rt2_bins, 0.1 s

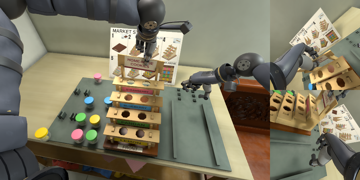R 581 -59 940, 0 0 -100, 26 97 0, 26, tips 16 19 107, 16 75 108, 6 43 74, -10 40 66, -21 39 60. L 570 158 1071, -6 8 -99, -97 -24 4, 14, tips 15 -32 125, 24 -61 126, 7 -61 125, -10 -41 65, -21 -39 59. Base. Head 22 46. Camera 125 30 1374, 64 26 -72, 38 -93 0

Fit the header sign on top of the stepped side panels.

0 128 128 128 128 128 128 187 128 128 128 128 128 128 128 128 128 128 128 128 128 128 128 126 134 129 133 129 127 218 128 128 128 128 128 128 128 128 128 128 129 128 128 128 128 128 128 128 128 128
